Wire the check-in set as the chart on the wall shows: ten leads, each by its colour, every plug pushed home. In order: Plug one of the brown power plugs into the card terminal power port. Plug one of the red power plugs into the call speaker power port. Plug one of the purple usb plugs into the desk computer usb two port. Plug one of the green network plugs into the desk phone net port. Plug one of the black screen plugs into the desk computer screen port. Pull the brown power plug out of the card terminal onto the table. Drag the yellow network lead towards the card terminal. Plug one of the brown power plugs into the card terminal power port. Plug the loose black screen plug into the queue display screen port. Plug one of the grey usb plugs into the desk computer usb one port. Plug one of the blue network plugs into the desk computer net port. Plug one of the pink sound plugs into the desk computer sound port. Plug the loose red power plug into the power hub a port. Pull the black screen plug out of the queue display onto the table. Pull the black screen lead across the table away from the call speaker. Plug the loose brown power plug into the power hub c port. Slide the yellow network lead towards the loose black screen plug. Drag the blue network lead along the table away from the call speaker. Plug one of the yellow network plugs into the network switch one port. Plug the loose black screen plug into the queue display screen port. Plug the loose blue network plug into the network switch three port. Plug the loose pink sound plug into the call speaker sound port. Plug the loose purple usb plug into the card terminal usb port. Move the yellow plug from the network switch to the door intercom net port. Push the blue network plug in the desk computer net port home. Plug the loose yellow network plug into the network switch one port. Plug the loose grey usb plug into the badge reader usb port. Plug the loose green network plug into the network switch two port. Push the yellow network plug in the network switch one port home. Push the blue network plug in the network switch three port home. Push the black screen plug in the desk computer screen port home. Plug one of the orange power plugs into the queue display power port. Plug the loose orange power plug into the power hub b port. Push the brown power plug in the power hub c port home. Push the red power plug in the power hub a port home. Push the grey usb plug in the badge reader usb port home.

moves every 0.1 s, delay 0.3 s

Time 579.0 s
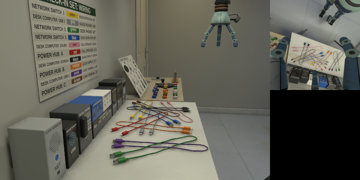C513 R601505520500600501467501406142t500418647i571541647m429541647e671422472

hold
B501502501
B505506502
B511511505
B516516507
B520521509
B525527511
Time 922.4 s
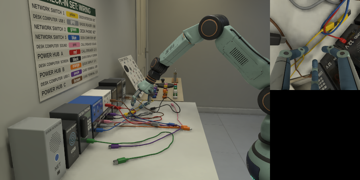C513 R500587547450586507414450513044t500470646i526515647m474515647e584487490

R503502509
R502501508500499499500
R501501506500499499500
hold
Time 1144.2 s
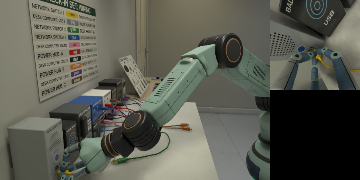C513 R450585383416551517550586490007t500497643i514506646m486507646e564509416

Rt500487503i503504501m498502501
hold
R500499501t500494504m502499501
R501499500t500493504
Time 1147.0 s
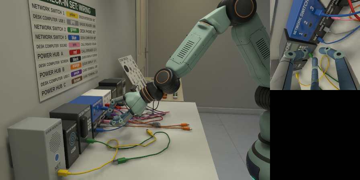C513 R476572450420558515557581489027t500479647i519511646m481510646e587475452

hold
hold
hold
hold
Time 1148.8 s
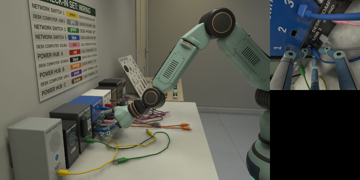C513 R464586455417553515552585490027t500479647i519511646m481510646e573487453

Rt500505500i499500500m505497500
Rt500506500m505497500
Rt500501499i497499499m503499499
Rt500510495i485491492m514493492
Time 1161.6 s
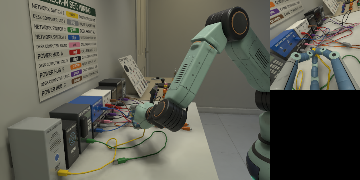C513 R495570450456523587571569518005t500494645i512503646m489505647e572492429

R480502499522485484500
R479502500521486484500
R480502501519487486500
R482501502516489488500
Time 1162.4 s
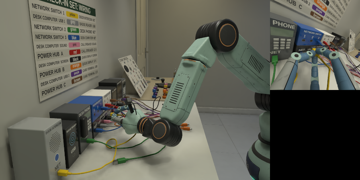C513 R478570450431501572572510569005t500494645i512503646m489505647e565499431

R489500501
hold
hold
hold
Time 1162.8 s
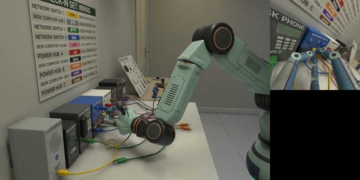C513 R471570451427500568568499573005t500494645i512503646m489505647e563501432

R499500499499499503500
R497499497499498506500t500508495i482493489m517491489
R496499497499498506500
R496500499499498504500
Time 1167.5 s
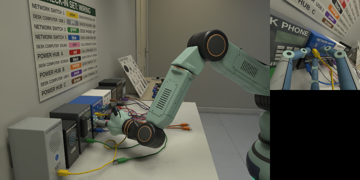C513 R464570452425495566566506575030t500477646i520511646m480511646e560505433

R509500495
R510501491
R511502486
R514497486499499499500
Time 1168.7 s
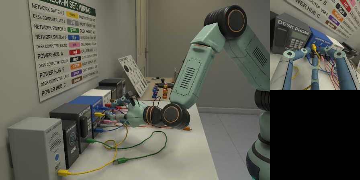C513 R480563443413517546547498588030t500478646i520511647m480511647e582480441

R523490506498479482500
R522492508500480482500
R520494510501482483500
R516496510502485486500
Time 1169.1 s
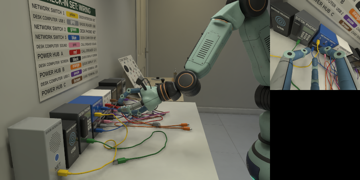C513 R490558443412544517516493598030t500478646i520511647m480511647e604467453

R512497508502487488500
R511500510502490489500
R510500511502490490500
R510500511502489489500
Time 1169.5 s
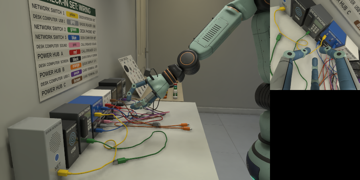C513 R499556446422562498489490599030t500478646i520511647m480511647e616464456

R511501513502487487500
R512502517503484484500
R513503521503482481500
R512505523503481479500
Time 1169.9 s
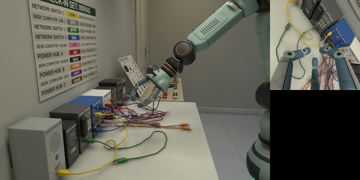C513 R504557451437576486468490594030t500478646i520511647m480511647e618463456

R510507524502481477500
R508509526501481476500
R506511527500481476500
R503512526499482476500
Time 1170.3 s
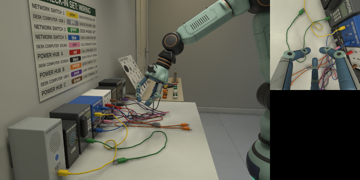C513 R511559460468592476441500581030t500478646i520511647m480511647e608466458

R501514526498482476500
R500517523497484477500
R499518520497485479500
R498518516497488482500
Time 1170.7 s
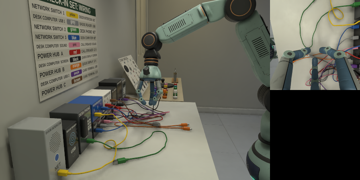C513 R514564472509595471426525562030t500478646i520511647m480511647e588476466

R498518512497490484500
R499519509498493488500
R501519505499496493500
R503515502
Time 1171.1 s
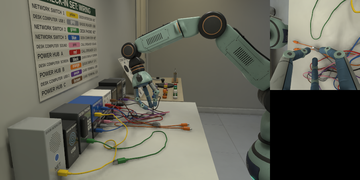C513 R515570479538588471425547547030t500478646i520511647m480511647e569493472

R501509500
hold
hold
hold
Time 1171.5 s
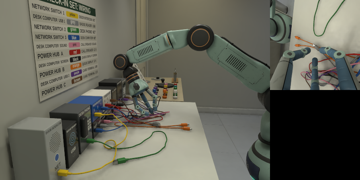C513 R516577481547584472428555542030t500478646i520511647m480511647e565498473

R503508502498503497500t500502500i497498499m504498499
R506517503497507494500t500506498i492495496m509495496
R507520502496508494500t500503499i496498498m504498498
R507519499496508494500t500499501i502501501m498501501
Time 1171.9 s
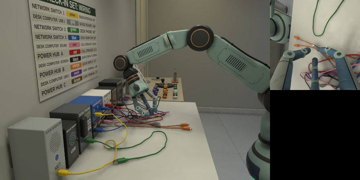C513 R516578481548583470429556543029t500478646i519511647m480511647e565499474

R507515498497506495500
R506512497498504497500t500498501i503502502
R504508497
R503504498
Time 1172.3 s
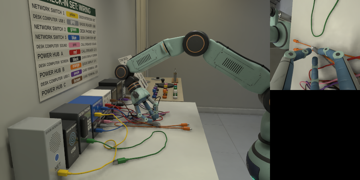C513 R519586481551576460440565547024t500480647i517510646m483510646e562504478

R501502499
hold
R500500500t500506500i495497500m505498500
hold
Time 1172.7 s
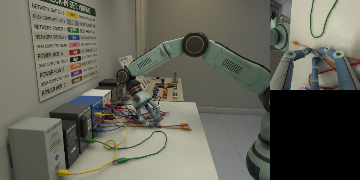C513 R521588480551575459441566547026t500479647i518510647m482510647e562504478

Rt500506500i495497500m505497500
Rt500506500i495497500m505497500
Rt500506500i495497500m505497500
Rt500506499i499500499m501500499
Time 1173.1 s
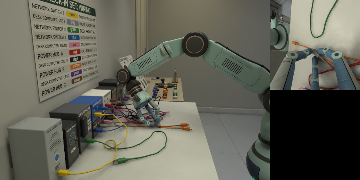C513 R521588480551576459441566547015t500485647i514508647m486508647e562504478

Rt500502499i495498498m505498498
Rt500505497i489495494m511494494
Rt500509494i483491490m517490490
Rt500511494i482491489m519490489
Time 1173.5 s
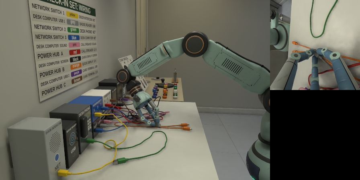C513 R521588480551576459441566547010t500490646i512506647m487507647e562504478

Rt500508496m519492489
Ri482494490
R500501500m519493489
Ri481494490
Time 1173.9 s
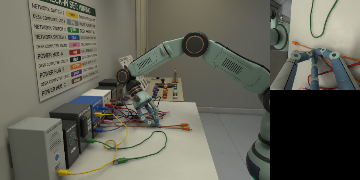C513 R521588480551576459441566547005t500494644i511504646m489505647e562504478

Rt500506497
hold
Ri480495489
Rm520494489
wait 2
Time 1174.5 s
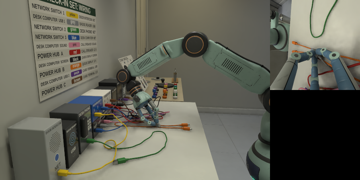C513 R521588480551575459441566547005t500494644i511504646m489505647e562504478

R500498500t500505497i481496489
R501495499
R507492494500501500500i480496489m520494489
R513489487500503500500t500504498
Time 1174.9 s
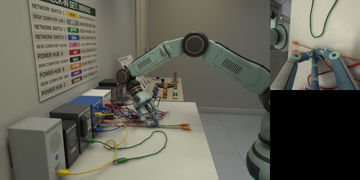C513 R521588480551575459441566547005t500494644i511504646m489505647e562504478

R518487479500508500500m520494488
R521488471500512500500
R522490463500515500500t500503499
R520492457499517500500i480496489m521495488
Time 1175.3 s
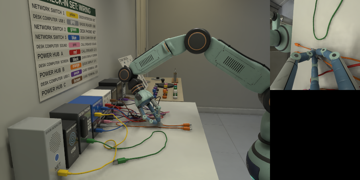C513 R525585476550576457443566549005t500494644i511505646m489506647e567496475

R514494454499517500500
R509495452500518500500
R503497453500517500500
R498499453500516500500t500502499i479497489
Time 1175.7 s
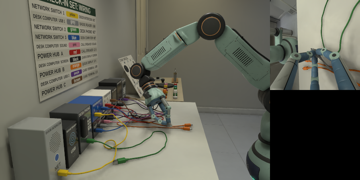C513 R533581458538575447456566561005t500494644i511505646m489506647e578483468

R493500453499515500500
R490500454499514500500i479497488
R487501457500513500500t500501499
R485501458500512500500
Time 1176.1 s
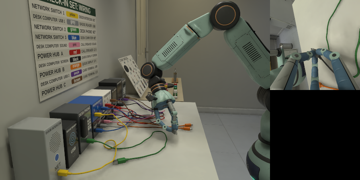C513 R533580437524576439472565570005t500494644i511505646m489506647e585478462

R483502458499511501500m522495487
R481503459499510501500t500501500
R480503462500509500500
R480502464500508500500
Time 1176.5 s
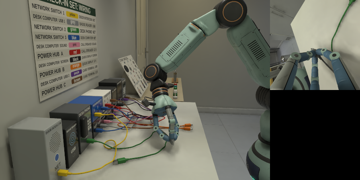C513 R527580418513575436486566574005t500494644i511505646m489506647e585477457

R481502468499507501500
R483502472499505501500
R486502477500503501500
R488502481500502501500
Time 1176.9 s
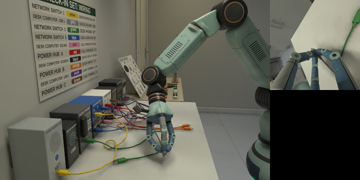C513 R518582402505575434495566575005t500494644i511505646m489506647e581479452

R490501486
R493502490
R496501494
hold
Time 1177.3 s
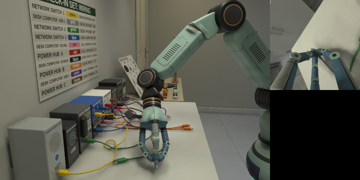C513 R512582392501575434498566575005t500494644i511505646m489506647e578482448

hold
hold
R501502501501500507500
R502504501502499514500
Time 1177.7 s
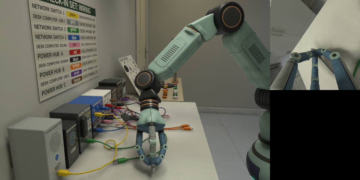C513 R511583390501575434498566575005t500494644i511505646m489506647e577483448

R503506502503498516500
R503509503503498516500
R503509503503499516500
R503508503503499516500
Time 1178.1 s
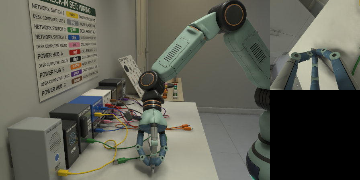C513 R511584390491576435488564576005t500494644i511505646m489506647e581480448

R503505502502499513500
R502504501502499509500i484497492m516494491
R502503499500503503500t500501500i494499497m506499497
R502500498498506497500t500499500i501501500m499501500
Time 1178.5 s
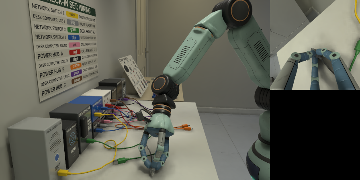C513 R512587392475575438473556578005t500494644i511505646m489506647e585477448

R502498498498505493500t500497500i503502500m498502500
R501498498499502490500t500494500i504502500m496502500
R501499498500500488500t500484501i511507499m489507499
R501499499500500488500t500485502i509506500m491505500
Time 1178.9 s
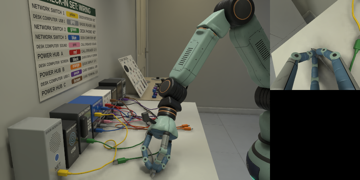C513 R512588391471574439476556579008t500494644i512506647m487507647e585477448

R503499499500500489500i505504501m495503500
R505499499500500491500t500496501i501501501
R506499499501500493500t500498500
R506498500501500495500
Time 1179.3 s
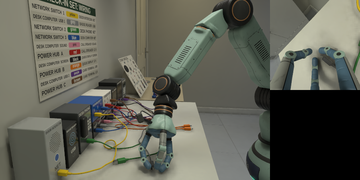C513 R513588391483577439486560579032t500478646i521512646m478512647e583478447

R505498500500500496500t500499500
R504498501499500497500
R501494504497499497500
R498488508494499496500i498499499m501500499
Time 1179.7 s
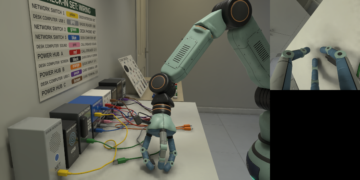C513 R516587390491579440492560580034t500475646i522512647m478512647e583478447

R496487513492500496500t500504499i493496498m506497498
R493489516492500496500t500500501i499500500m501500500
R491491517493499496500t500504499i494497498m506497498
R491494516494499496500t500500501i502501501m499500501
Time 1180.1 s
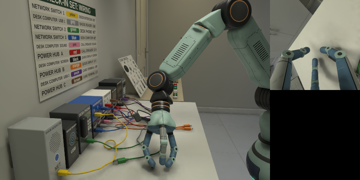C513 R516583393495576435495565576033t500475646i520512647m479512646e583478450

R492497513495500497500
R494498510496500498500
R497499506
Ri501501500
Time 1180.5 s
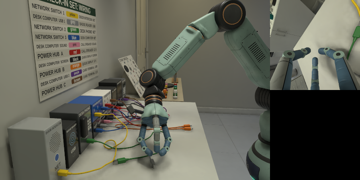C513 R513580400500569428499572569026t500478647i517510646m482510646e579481453

hold
hold
R501503504507495501500
R502505508514491503500
R502506509518488504500
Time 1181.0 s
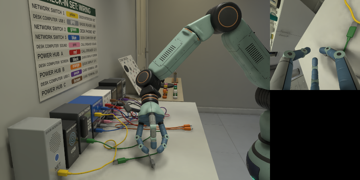C513 R512579402501567426499574567030t500477647i520511647m481511647e578482454

R502507508520486504500
R502509506522485504500
R502511504522485505500
R501510502519487504500
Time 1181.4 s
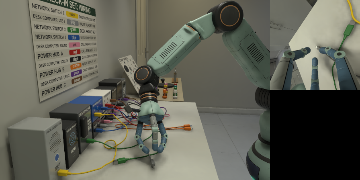C513 R513582406507581442486559580030t500477647i520512647m480511647e579481451

R500509501516490503500
R498509500510494502500
R497508499
R498505499500502500500
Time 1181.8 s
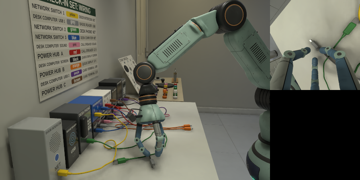C513 R513587408511596473464529589030t500477647i520512647m480511647e578482446

R498503500500504500500
R497500500500505500500
R496499500500505500500
R496498500500506500500
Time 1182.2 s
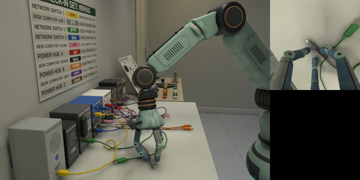C513 R512589408510597476464526590030t500477647i520512647m480511647e577483445

R497498499500507500500
R497498499500507501500
R497499499500506500500
R496500500500505500500
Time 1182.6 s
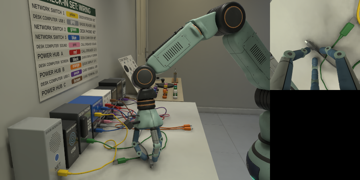C513 R511589408508597475472526592030t500477647i520512647m480511647e577483445

R495502500500505500500
R495503499500505500500
R495503499500505500500t500500499
R496503499
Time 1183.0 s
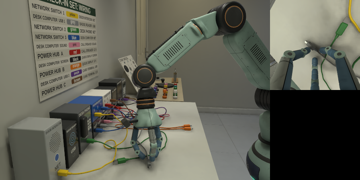C513 R509589408505597475481526595030t500477647i520512647m480511647e577483445

R497502500
R498499500
R499497500
Rt500500501
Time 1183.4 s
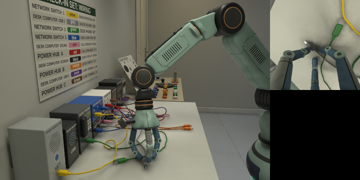C513 R507590407504597474485526595030t500477646i520512647m480511647e576484445

hold
hold
hold
R498497498500490500500
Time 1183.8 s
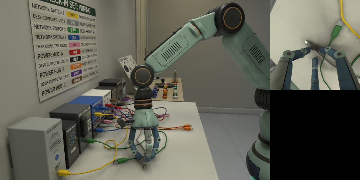C513 R507589407504597474485526595030t500477647i520512647m480511647e576484445

R496494496500479500500
R494495495500468500500
R493496495499459500500
R494498494499454499500
R495500493498453498500
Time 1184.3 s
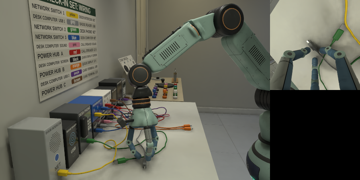C513 R506587406509597476465526590030t500477647i520512647m480511647e573487443

R496503491498456497500
R496505491498459496500
R497507493498466496500
R499507495499474496500
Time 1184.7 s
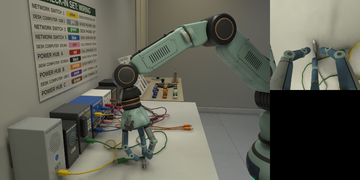C513 R504586404525596486417528547030t500477647i520512647m480511647e565497437

R500506497500486497500
R499505498500496499500t500506500i495497500m504498500
R499503500
Rt500506500m505498500
